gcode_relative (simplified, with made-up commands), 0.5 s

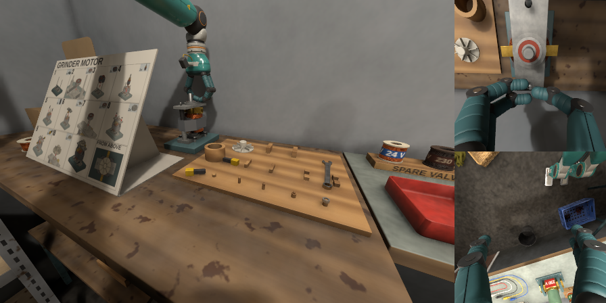R 304 -357 195, 0 0 -100, 0 100 0, 126, tips 0 -75 146, 12 74 147, -12 74 147. L 532 551 141, 0 -1 -100, -29 96 -1, 1, tips 0 10 130, 12 -10 132, -12 -5 129. Base. Head 44 23. Camera 174 65 198, 66 65 -38, 70 -71 0

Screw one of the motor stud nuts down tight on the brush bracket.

T2 G91 G1 X-1.9 Y2.7 Z0.1 A0.0 B0.0 C36.8 S8.0
T2 M100 (thumb) 0.0 9.2 3.0
T2 M100 (index) 0.0 -10.2 3.3
T2 M100 (middle) 0.0 -5.9 1.0
